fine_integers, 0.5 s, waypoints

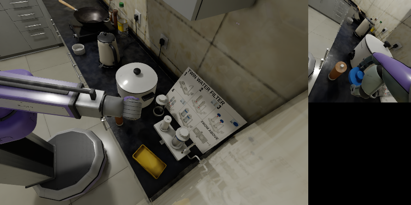R 547 -106 160, -1 0 -100, 20 98 0, 49, tips 15 14 122, 23 78 123, 6 78 123, -8 29 69, -16 30 60. Base. Camera 474 -479 812, 28 49 -83, 93 -35 12
54692,-10615,15973,-3129,-31196,11,4946,1529,1356,12219,2337,7779,12263,571,7824,12279,-781,2866,6894,-1615,3003,5951,0,0,0

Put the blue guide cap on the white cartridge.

65288,-15806,18200,-7723,-30465,-53,3452,1428,2556,12019,2310,7192,12215,670,7024,12179,-781,2766,6494,-1662,3108,5721,4,4,1
